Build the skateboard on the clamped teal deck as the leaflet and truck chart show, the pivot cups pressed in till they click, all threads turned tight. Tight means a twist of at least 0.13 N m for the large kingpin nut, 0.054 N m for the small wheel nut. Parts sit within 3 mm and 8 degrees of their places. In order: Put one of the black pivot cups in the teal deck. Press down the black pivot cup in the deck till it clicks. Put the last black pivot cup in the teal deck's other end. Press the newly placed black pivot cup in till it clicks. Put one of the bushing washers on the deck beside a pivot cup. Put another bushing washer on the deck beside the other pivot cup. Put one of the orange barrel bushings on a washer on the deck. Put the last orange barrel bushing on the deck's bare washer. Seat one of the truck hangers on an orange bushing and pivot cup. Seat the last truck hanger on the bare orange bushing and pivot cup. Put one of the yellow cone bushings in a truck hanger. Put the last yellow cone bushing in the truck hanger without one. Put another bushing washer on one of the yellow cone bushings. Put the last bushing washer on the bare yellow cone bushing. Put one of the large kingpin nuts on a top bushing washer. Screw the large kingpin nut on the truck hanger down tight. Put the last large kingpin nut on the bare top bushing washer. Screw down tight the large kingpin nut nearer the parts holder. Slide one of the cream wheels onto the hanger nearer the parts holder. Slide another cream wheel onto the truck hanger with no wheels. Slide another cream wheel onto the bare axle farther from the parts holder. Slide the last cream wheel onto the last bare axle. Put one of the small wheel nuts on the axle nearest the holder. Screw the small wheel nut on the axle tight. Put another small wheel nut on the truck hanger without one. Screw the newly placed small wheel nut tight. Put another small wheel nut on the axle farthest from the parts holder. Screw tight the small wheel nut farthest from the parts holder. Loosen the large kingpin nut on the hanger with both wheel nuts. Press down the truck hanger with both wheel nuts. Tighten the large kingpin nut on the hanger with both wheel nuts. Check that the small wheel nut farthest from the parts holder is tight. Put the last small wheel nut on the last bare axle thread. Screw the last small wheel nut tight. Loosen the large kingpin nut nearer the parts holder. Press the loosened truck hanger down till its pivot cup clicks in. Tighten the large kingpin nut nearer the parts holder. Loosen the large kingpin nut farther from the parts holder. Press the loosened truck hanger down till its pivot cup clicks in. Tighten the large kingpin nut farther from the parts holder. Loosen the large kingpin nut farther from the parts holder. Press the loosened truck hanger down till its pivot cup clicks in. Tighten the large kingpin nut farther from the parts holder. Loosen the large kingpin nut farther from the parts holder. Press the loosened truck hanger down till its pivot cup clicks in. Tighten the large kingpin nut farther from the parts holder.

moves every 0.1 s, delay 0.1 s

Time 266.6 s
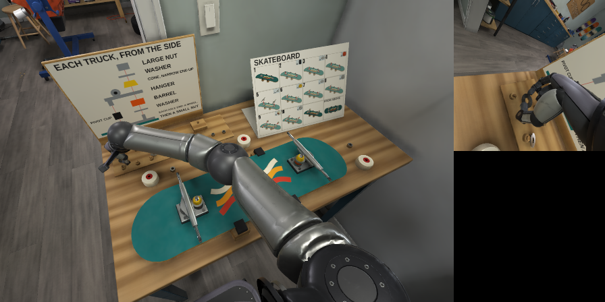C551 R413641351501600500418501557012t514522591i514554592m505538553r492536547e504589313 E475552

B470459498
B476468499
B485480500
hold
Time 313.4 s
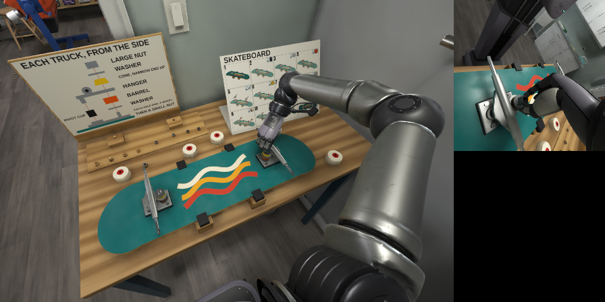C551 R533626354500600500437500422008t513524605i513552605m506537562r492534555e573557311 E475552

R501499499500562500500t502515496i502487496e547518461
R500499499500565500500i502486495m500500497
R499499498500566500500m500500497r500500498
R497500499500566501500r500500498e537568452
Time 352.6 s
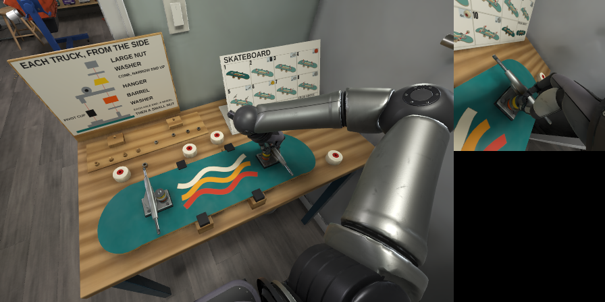C551 R534627354500600500589500545005t509527604i514550606m506537553r492536546e572551310 E475552

hold
R500499497500505500500
R500499497500508500500
R499499498500510500500
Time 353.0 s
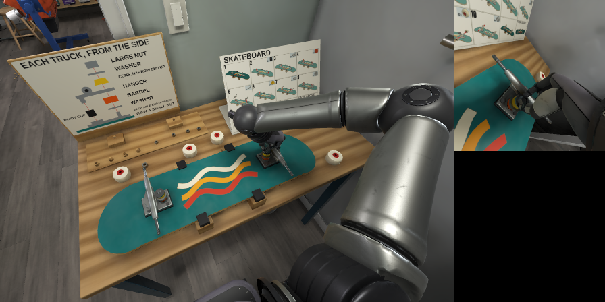C551 R534627354500600500590500543005t510526604i514550606m506537553r492536546e572551310 E475552

R499499498499511500500
hold
hold
hold
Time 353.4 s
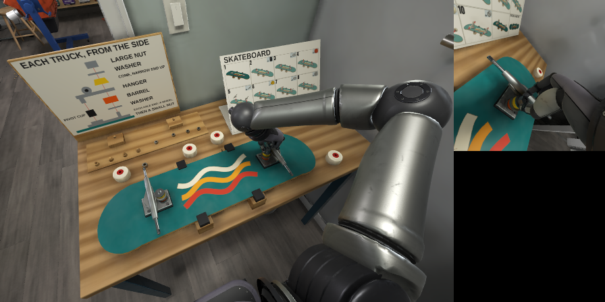C551 R534627354500600500594500534005t508527604i514550606m506537553r492536546e569551311 E475552

hold
R500499497500505501500
R500499497500508501500
R500499497500511500500
R499499497500511500500
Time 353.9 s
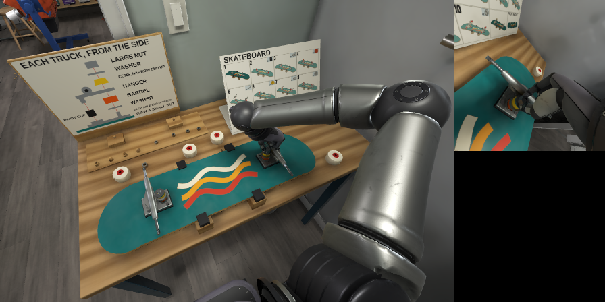C551 R534627355500600500595500531005t508526604i514549606m506537553r492536546e569551311 E475552

hold
hold
hold
R499499496499502500500
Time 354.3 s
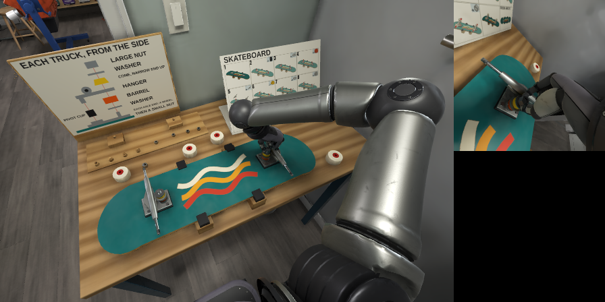C551 R534627355500600501597500522004t506527603i514549606m506537553r492536546e567550312 E475552

hold
hold
hold
R499499496499496501500t512517495i502485494
R499499496499491501500t501500500i500499500
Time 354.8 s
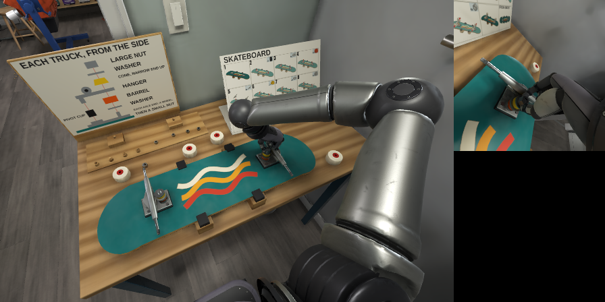C551 R533627354500600500598500522004t506527603i514549606m506537553r492536546e567550312 E475552

R499499497500487500500t500498500i500501500e510503495
R499499497500486500500t500497500i499503500
R499499498500486500500t500496500i499503500
R499498498500488500500t502493500i499508499m500499502r500499502
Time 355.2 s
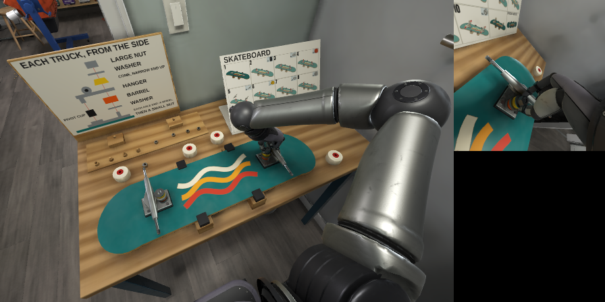C551 R534627354500600500594500533008t506525604i515552606m506537553r492536546e569551311 E475552

R499498498500491500500t504494501i498509499m500500505r500498505
R499498499t505496501i498507499m500499506r500497505
Ri499502500m500499506r500498505
Rt503500500m499500505r500500505
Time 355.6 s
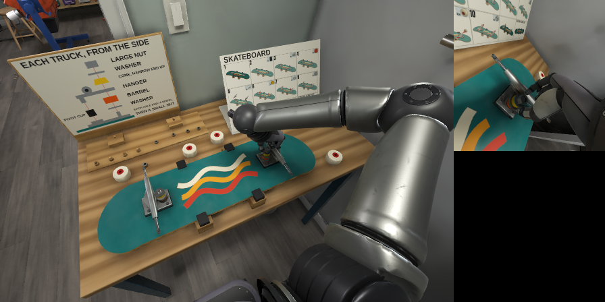C551 R533626354500600500590500544018t510518604i513561605m506537557r492534550e572551310 E475552

hold
Rt501501500
R499493499m500500501
R499481499
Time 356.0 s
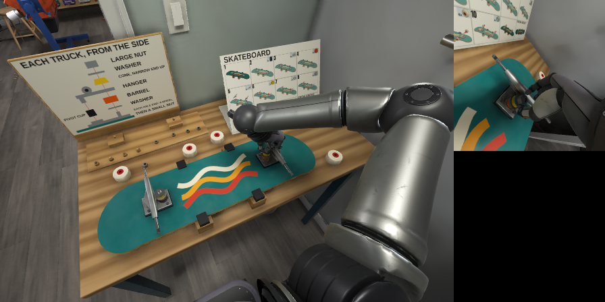C551 R533626354500600500590500544018t512519604i513560606m505537562r492534555e572551310 E475552

R497474499500499500500
R493475499500498500500
R483485500500493500500
R470495500500487500500
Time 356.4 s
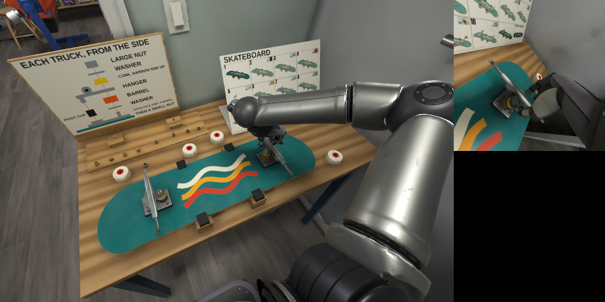C551 R533620354500600500589500545017t512519605i513560606m505536562r492534555e573549308 E475552

R455502500500480500500e475494513
R443507500500474500500e467495516
R436508500500471500500e462496517
R433509500500469500500e459496516
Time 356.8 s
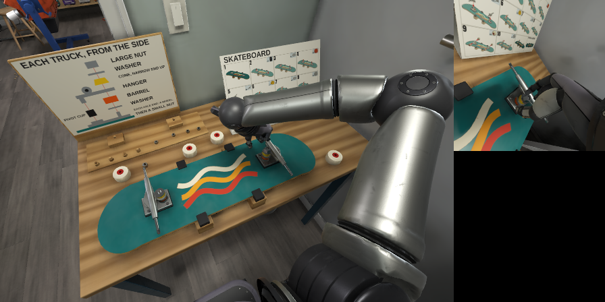C551 R520620354500600500579500561017t512519605i513560606m505536562r492534555e565546312 E475552

R432509500500469500500e459497514
R431509500500469501500e458500513
R431509500500469501500e459503511
R431509500500468501500e460505509
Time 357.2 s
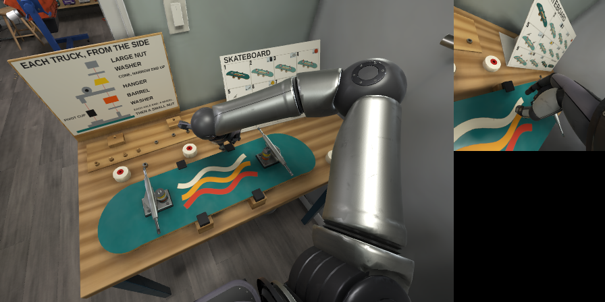C551 R498623355501600500553500585017t512519605i513560606m505536562r492534555e551545317 E475552

R432509500500468500500e460506507
R431509500500468500500e460509506
R431508500500469501500
R431509500500469501500
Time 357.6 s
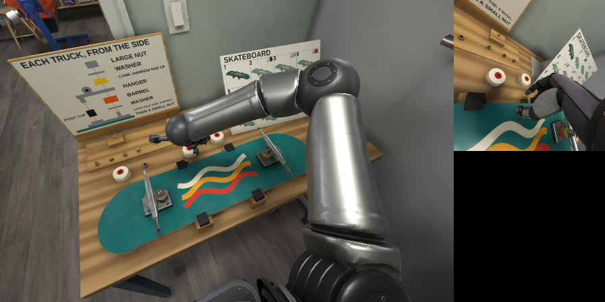C551 R476626355501600499519501598017t512519605i513560606m505536562r492534555e537547319 E475552

R432508500500469501500
R432509500501468501500
R432508501501469501500e463520499
R434508501501469501500e463524498
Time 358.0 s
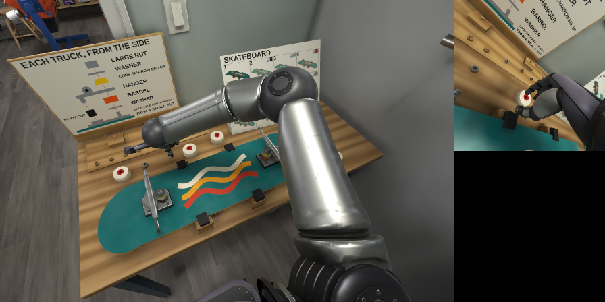C551 R453630355501600499484501599017t512519605i513560606m505536562r492534555e524551320 E475552

R441510501500473501500e466526497
R452515501501477501500
R465523500501483501500
R478534500501489501500
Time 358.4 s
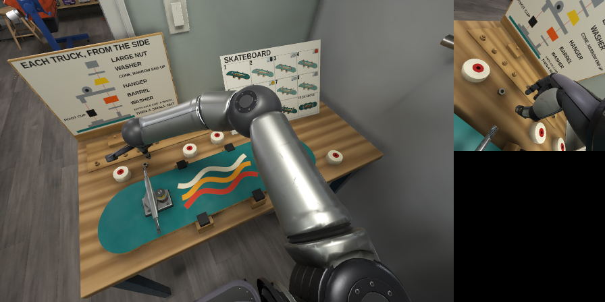C551 R433633355501600499453501588017t512519605i513560606m505536562r492534555e512559319 E475552

R488534500
R494523500
R498510500
hold
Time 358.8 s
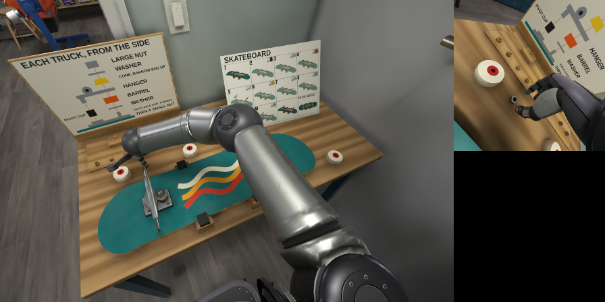C551 R427644355500600499445501583017t512519605i513560606m505536562r492534555e506567317 E475552

hold
hold
R498510503
R496521506
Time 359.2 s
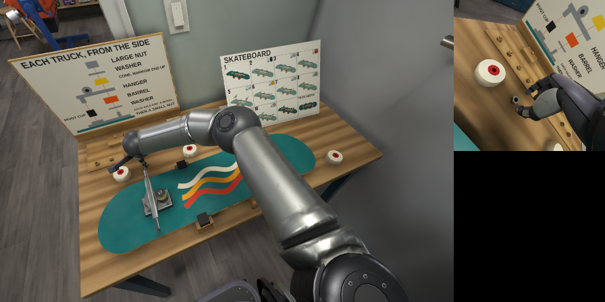C551 R427645355500600500445500583017t512519605i513560606m505536562r492534555e506568317 E475552

R496528506
R497526504
R499517501
hold
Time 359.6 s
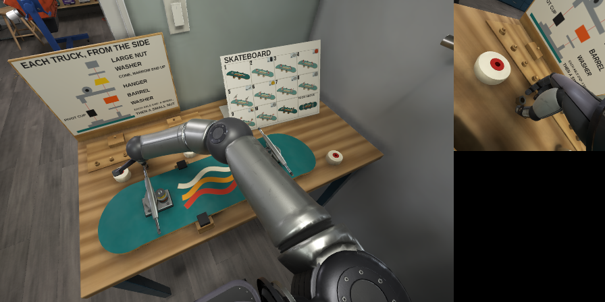C551 R426653357500600500445501584017t512519605i513560606m505536562r492534555e503574316 E475552

hold
hold
Rt500504500i499495500
Rt500505500i499494500
R499499499t500505500i500494500
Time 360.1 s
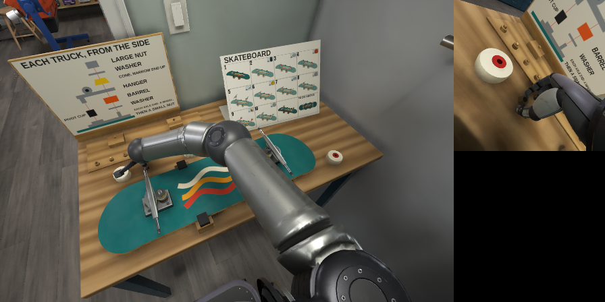C551 R426655357500600500445500584016t512520605i513560606m505536562r492534555e502575316 E475552

Rt500505500i501493500
Rt500504500i501493500
R500499499t500504500i501493500
Rt500503499i500495498
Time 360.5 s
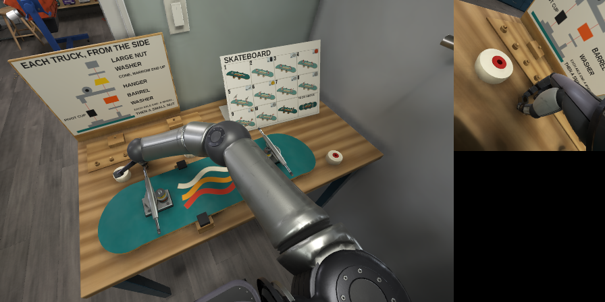C551 R426654357500600500445500584007t512525605i513553606m505536562r492534555e502575315 E475552

Rt501509497i501489496m500500498r500500499
Rt502516494i503484493m500500497r500500497
Rt502518493i503484493
R500498499t502518494i503483494m500500497
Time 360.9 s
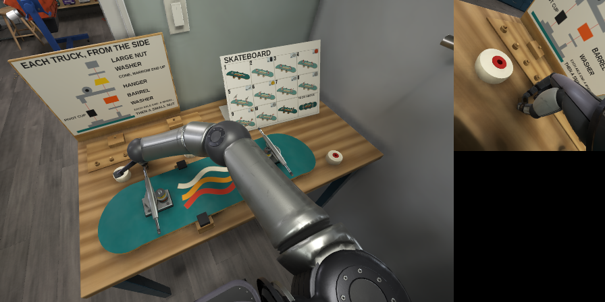C551 R426654357500600500445500584005t512525604i513550605m505537561r492534554e502575315 E475552

R500492499m500500497r500500498e503498502
R500485499r500500498e505493503
R500473499i503483493m500500497r500500498e508486504
R500464499
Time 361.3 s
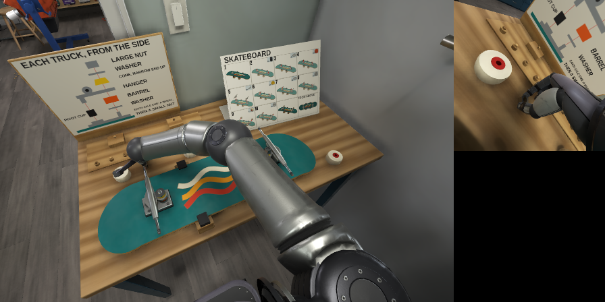C551 R426653357500600500445500583005t512526604i514550606m505537557r492534551e503574316 E475552

R500455499m500500497r500500498
R500451499
R500449499
R500448499t506517495m500501498r500501498
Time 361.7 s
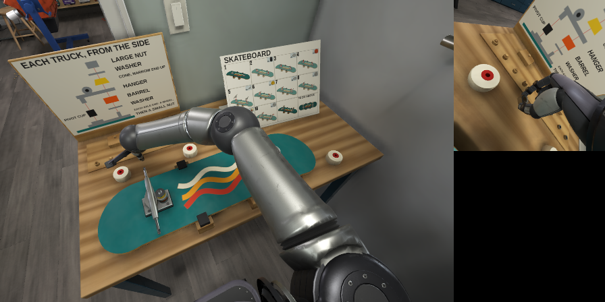C551 R426640357500600500445500584004t511527604i517550606m505537554r492534549e506566317 E475552

R500448498e510476500
R501448499
R501449499
R500451499t506517494r500501499
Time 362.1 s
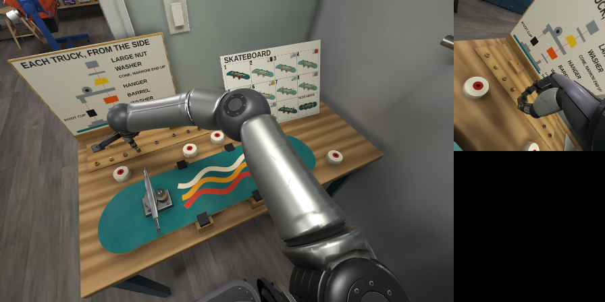C551 R426623357500600500445500584005t512526604i517550606m505538553r492535547e509558317 E475552

R500465498
R499480498
R500493499
hold
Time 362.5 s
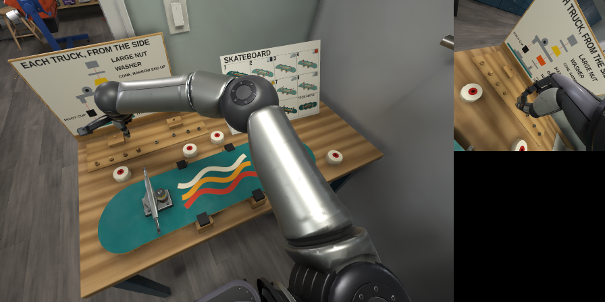C551 R426610357500600500445500584005t514526604i517550606m505538553r492536547e510552316 E475552

hold
hold
R500499498500499500500
R501500497500498500500
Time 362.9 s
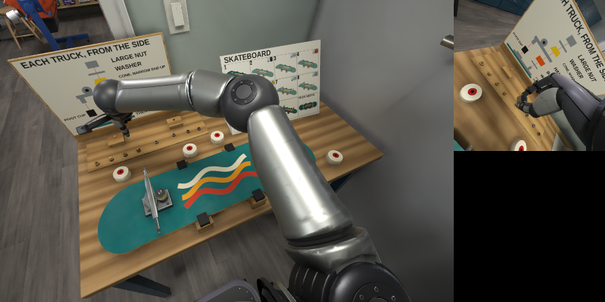C551 R426610357500600500445500584005t515526604i517550606m505538553r492536547e510551316 E475552

R502501494500495500500
R504502491500492500500
R506504486500488499500t505517494i499482493e512492501
R509505481501483499500e516488501
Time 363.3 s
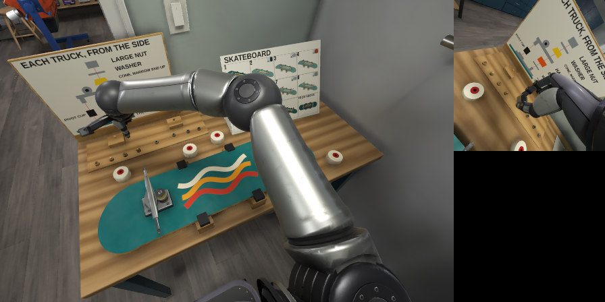C551 R426610356500600500441500581005t515526604i517550606m505538553r492536547e512551316 E475552

R513507475501477499500e520481499
R518508469501471500500e524478498
R521508467500468500500t500518494i501484493e525478497
R521506468500468500500e524480496
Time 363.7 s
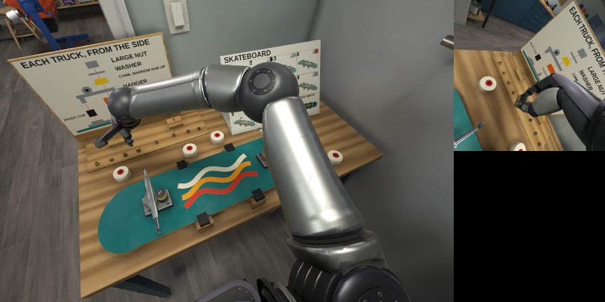C551 R430613349501600501424500564005t519526604i515550606m505538552r492536547e518546316 E475552

R520505471500469500500t498517494e521485497
R518503474501471500500e519489498
R518502475501472500500e518494500
R517501476501473500500t497516494e518497501
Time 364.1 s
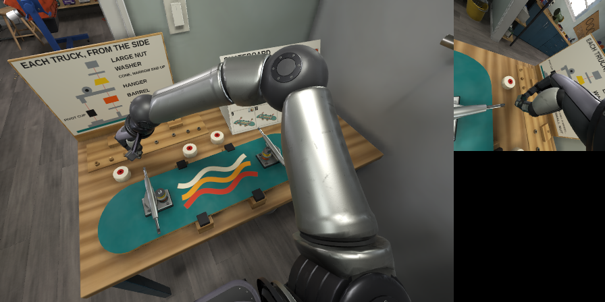C551 R437615339500600502406500533005t519527604i513550606m505538552r492536547e525540315 E475552

R517501477500473500500e517499501
R516500478500473500500e516500501
R516499478501473500500t497516494i503483493e514499500
R516498478501473500500e511497499
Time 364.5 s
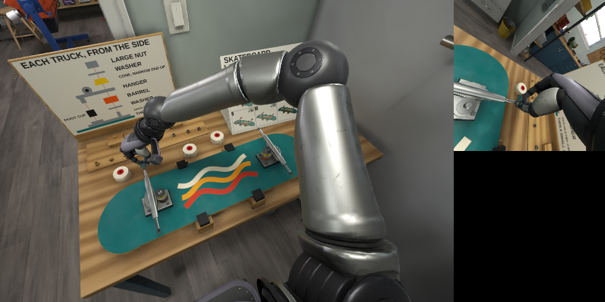C551 R443615332499600502400499503005t517527604i513550606m505538552r492536547e531539315 E475552

R516497478501473500500e507494497
R514495479501473500500e503490494
R513494480501474500500e499487492
R511494481501476500500e495484490
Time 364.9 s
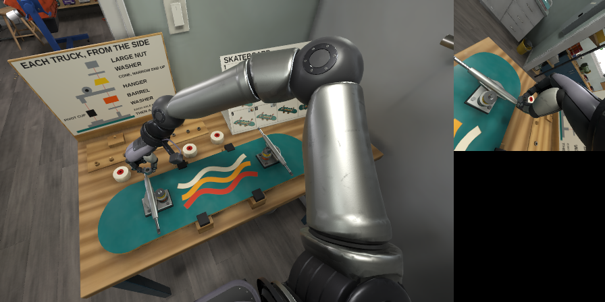C551 R448614325498600503404499473005t515526604i513550606m505538552r492536547e534537315 E475552

R510493484501478501500e491482488
R508492487500481501500e488480486
R507492489500484501500e486480484
R505492492500487500500t499517494e485482484
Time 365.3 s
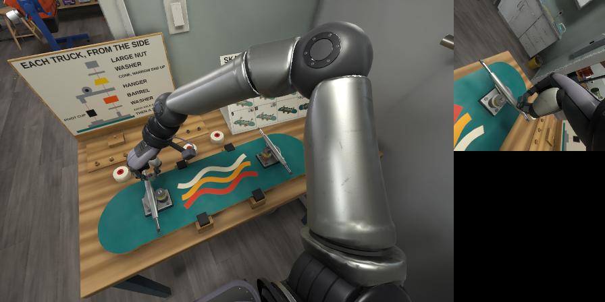C551 R452612320497600504414499449005t515526604i513550606m505538552r492536547e532531311 E475552

R504493494501489500500e486485485
R502494496501492500500e488488488
R501495497501495500500e491491491
R501497498500497500500e494494494
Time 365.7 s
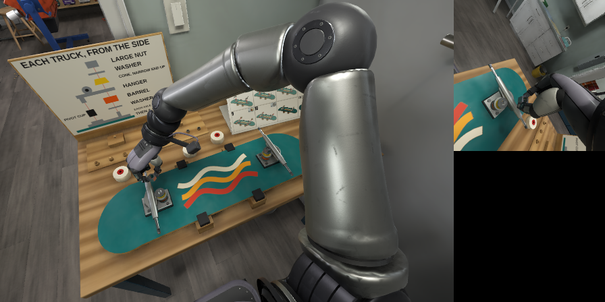C551 R453610318496600504422499438005t513527604i513550606m505538552r492536547e527526306 E475552

hold
R500499499
hold
hold
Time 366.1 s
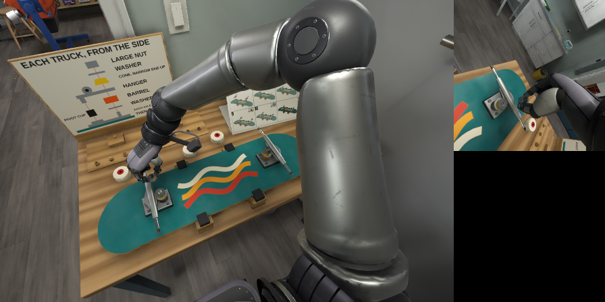C551 R454609317496600504424499435005t512527604i513550606m505538552r492536547e526524304 E475552

R499512499
R499524499
R500534499
R500534499
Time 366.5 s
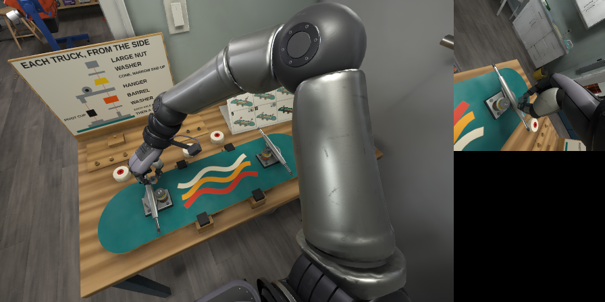C551 R454614318496600503424499436005t512527604i513550606m505538552r492536547e525526306 E475552

R500524499
hold
R499504499501500501500
hold
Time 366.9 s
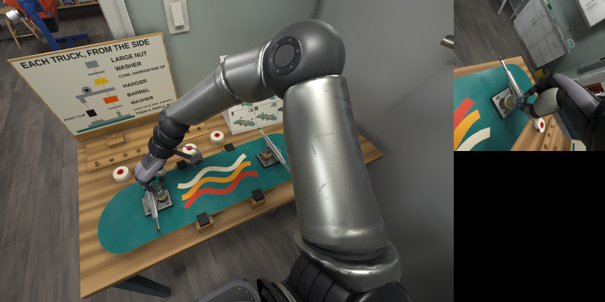C551 R454622317496600503424499435005t512527604i513550606m505538552r492536547e523531309 E475552

hold
R500499499
R500500498498500499500
R500502497496500498500
R500504497495500498500
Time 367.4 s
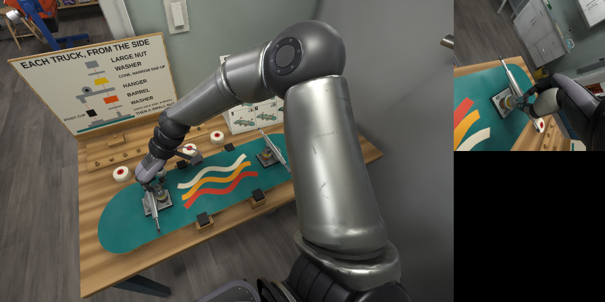C551 R454622317495600504424498435005t512527604i513550606m505538552r492536547e524531310 E475552

R499505498496500498500
hold
R500502499
hold
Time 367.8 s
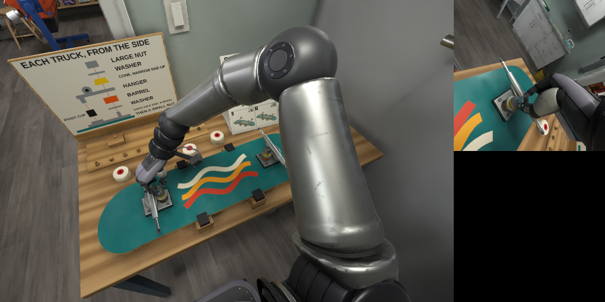C551 R454623317497600499424497436005t512527604i513550606m505538552r492536547e522533311 E475552

R500500499
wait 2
R499500499
R499501499
R500503499501500501500
R500503499
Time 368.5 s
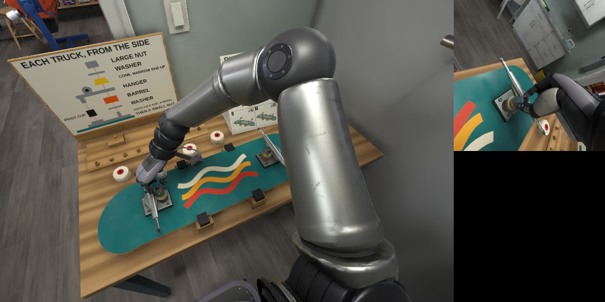C551 R454624317497600499424497436005t512527604i513550606m505538552r492536547e522533311 E475552

R500502499
R500501499500500500500
hold
hold
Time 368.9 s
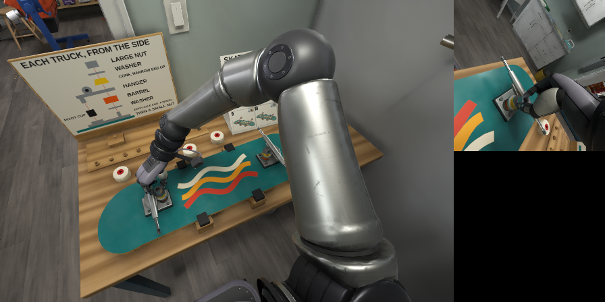C551 R454625317497600499424497435005t512527604i513550606m505538552r492536547e522534311 E475552

hold
R499500499t503525490i505474488m500500501r500500501
R499501499t504532484i507468481
hold
Rt505533483i507467480
Ri507468481m500500499r500500499
